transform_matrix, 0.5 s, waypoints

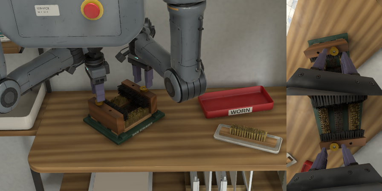R 388 -106 141, 0 0 -100, 63 77 0, 44. L 310 46 140, 0 0 -100, 90 43 0, 44. Base. Camera -925 -237 985, 82 8 -57, 7 -100 -5
right matrix: -0.775 0.632 -0.004 0.388 0.632 0.775 0.000 -0.106 0.003 -0.002 -1.000 0.141; gripper: 0.044
left matrix: -0.429 0.903 0.000 0.310 0.903 0.429 0.002 0.046 0.002 0.001 -1.000 0.140; gripper: 0.044
base: 0.000 0.000 0.000

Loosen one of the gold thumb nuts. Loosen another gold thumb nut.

right matrix: -0.207 0.978 -0.002 0.388 0.978 0.207 0.003 -0.105 0.004 -0.001 -1.000 0.129
left matrix: 0.575 0.818 0.002 0.309 0.818 -0.575 0.001 0.046 0.002 0.001 -1.000 0.129
